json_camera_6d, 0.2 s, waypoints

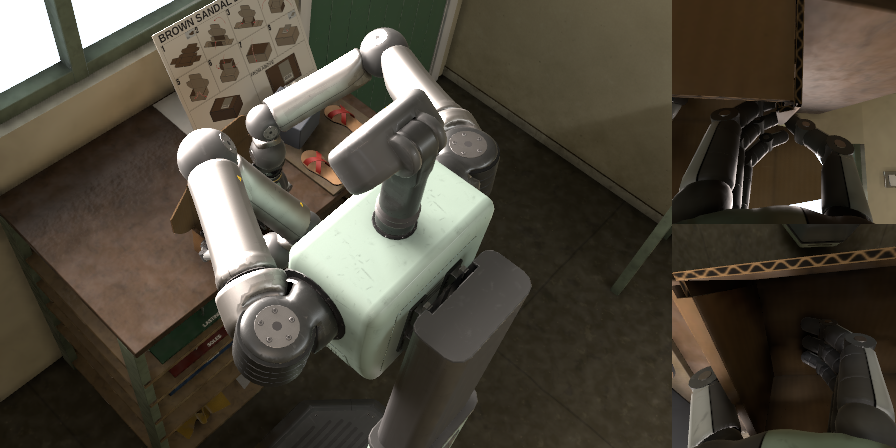R -156 -28 1832, -5 54 84, -63 64 -45, 52, tips 0 -41 145, 23 27 145, 0 29 145, -23 28 145. L -277 39 1694, -67 -7 74, -62 59 -51, 4, tips 0 10 142, 23 -12 146, 0 -12 146, -23 0 142. Base. Camera 2348, 8 -58 -81
{"right": {"position": [-0.156, -0.028, 1.832], "rotation": [0.777, 0.548, -0.310, -0.627, 0.636, -0.449], "gripper": 0.052, "thumb": [0.000, -0.041, 0.145], "index": [0.023, 0.027, 0.145], "middle": [0.000, 0.029, 0.145], "ring": [-0.023, 0.028, 0.145]}, "left": {"position": [-0.277, 0.039, 1.694], "rotation": [0.403, 0.803, 0.439, -0.624, 0.592, -0.510], "gripper": 0.004, "thumb": [0.000, 0.010, 0.142], "index": [0.023, -0.012, 0.146], "middle": [0.000, -0.012, 0.146], "ring": [-0.023, 0.000, 0.142]}, "base": [0.000, 0.000, 0.000]}

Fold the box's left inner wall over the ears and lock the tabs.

{"right": {"position": [-0.154, -0.022, 1.840], "rotation": [0.778, 0.544, -0.314, -0.627, 0.643, -0.439], "gripper": 0.054, "thumb": [0.000, -0.040, 0.145], "index": [0.023, 0.031, 0.147], "middle": [0.000, 0.031, 0.146], "ring": [-0.023, 0.031, 0.146]}, "left": {"position": [-0.276, 0.039, 1.696], "rotation": [0.402, 0.806, 0.435, -0.626, 0.588, -0.511], "gripper": 0.001, "thumb": [0.000, -0.006, 0.134], "index": [0.023, 0.003, 0.140], "middle": [0.000, 0.000, 0.142], "ring": [-0.023, 0.000, 0.142]}, "base": [0.000, 0.000, 0.000]}
